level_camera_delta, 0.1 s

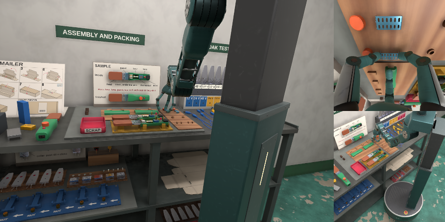R 11 315 1182, -20 98 -7, -19 -11 -98, 49, tips 0 -32 153, 27 16 153, -30 18 152. Base. Camera 357, 2 27 96, 100 -8 0

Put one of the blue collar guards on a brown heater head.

R487480482500500500485t500507498i491495497m500500500 B500500500
